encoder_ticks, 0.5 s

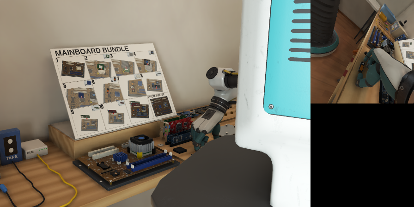R joints 9 58 65 95 -86 -94, 342 -536 6, 0 1 -100, 33 94 1, 28, tips 16 17 106, 16 76 107, 6 44 74, -10 40 66, -21 39 60. Torso joints 383. Base. Camera -36 406 432, 50 -82 -26, -85 -52 1
2150,2708,2793,3128,1065,976,28,16,17,106,16,76,107,6,44,74,-10,40,66,-21,39,60,383,0,0,2048

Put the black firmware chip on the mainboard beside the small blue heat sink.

2151,2706,2790,3125,1065,974,20,17,22,106,17,71,107,6,44,74,-10,40,66,-21,39,59,383,0,0,2048
